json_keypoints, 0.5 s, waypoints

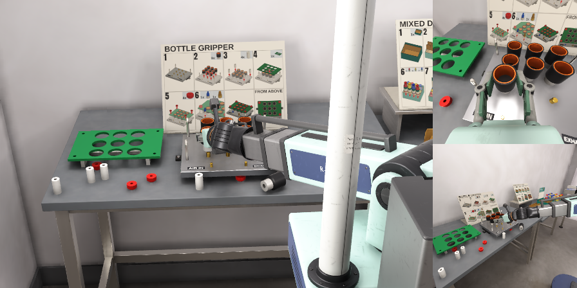R 703 375 111, 88 22 -42, 24 -97 0, 43. Camera -847 385 923, 88 -2 -48, -4 -100 -3
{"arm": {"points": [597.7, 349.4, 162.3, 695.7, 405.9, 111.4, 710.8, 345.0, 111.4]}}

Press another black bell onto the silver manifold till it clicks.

{"arm": {"points": [596.5, 349.8, 156.0, 695.8, 401.2, 105.3, 708.3, 350.6, 105.3]}}
